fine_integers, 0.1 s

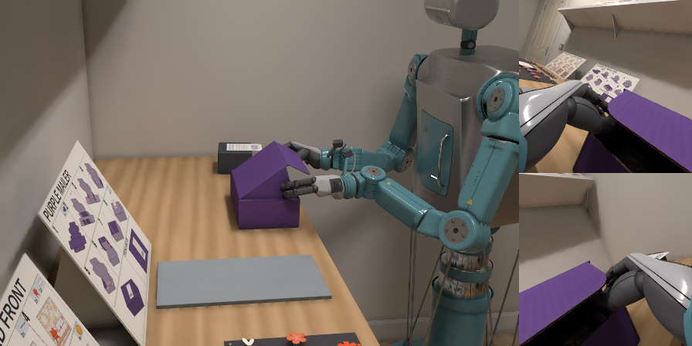R 541 -160 105, 90 36 -26, 43 -86 29, 6, tips 17 34 125, 22 59 126, 4 52 125. L 544 60 104, 89 -38 -26, -44 -85 -29, 0, tips 17 -39 125, 23 -57 127, 4 -51 124. Base. Camera 826 1451 627, -14 -94 -32, -99 14 2
54115,-16027,10484,-23097,-8259,-18805,576,1670,3445,12461,2238,5870,12635,431,5174,12492,54432,6027,10435,23002,-8426,18702,0,1670,-3943,12479,2300,-5719,12676,386,-5114,12389,0,0,0

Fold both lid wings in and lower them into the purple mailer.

54220,-15836,10401,-23058,-8363,-18728,1618,1567,2791,12405,2187,6368,12527,432,6121,12540,54381,5793,10308,22955,-8614,18589,15,1269,-5444,11899,2053,-4116,12076,402,-4958,12311,0,-3,0
